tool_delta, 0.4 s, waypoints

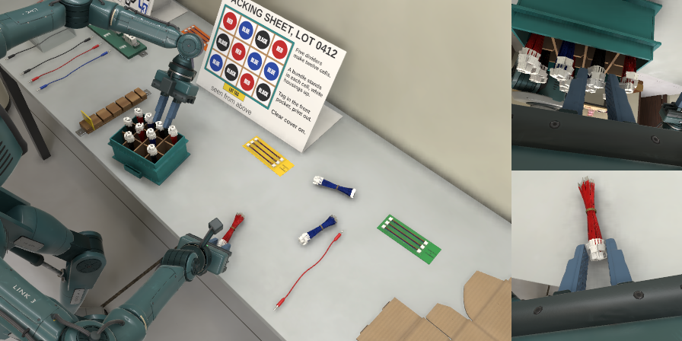R -85 1107 648, 32 71 63, 89 0 -45, 24. L -245 1017 970, -39 73 -56, 82 0 -57, 24. Base. Camera 1132, 0 78 62, 100 0 0

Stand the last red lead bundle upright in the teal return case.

R500500501500500500490 L500500500500500500515 B500500500
